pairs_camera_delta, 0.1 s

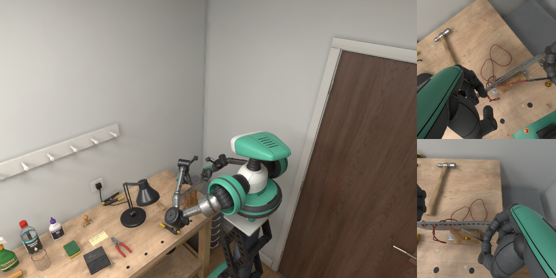R -36 290 1789, -37 93 6, -46 -24 85, 0, tips 18 39 106, 20 51 108, 7 46 63, -10 43 56, -22 42 51. L -129 305 1715, 37 87 33, 62 4 -78, 6, tips 18 -32 106, 18 -63 108, 6 -43 74, -10 -40 66, -21 -39 60. Base. Camera 1406, 3 -85 -52

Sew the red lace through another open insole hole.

R: position x=-6 y=-15 z=+0 rotation rx=+9.1 ry=-2.8 rz=-2.3 thumb thumb_x=+2 thumb_y=+16 thumb_z=-10 index index_x=+3 index_y=-15 index_z=-12 middle middle_x=+0 middle_y=+0 middle_z=+0 ring ring_x=+0 ring_y=+0 ring_z=+0 little little_x=+1 little_y=+0 little_z=+0 | L: position x=+8 y=+0 z=+5 rotation rx=-1.3 ry=-2.7 rz=-2.2 grip=+1 thumb thumb_x=+0 thumb_y=+0 thumb_z=+0 index index_x=+0 index_y=+0 index_z=+0 middle middle_x=+0 middle_y=+0 middle_z=+0 ring ring_x=+0 ring_y=+0 ring_z=+0 little little_x=+1 little_y=+0 little_z=+0 | base forward=+0 left=+0 turn_left=+0.0
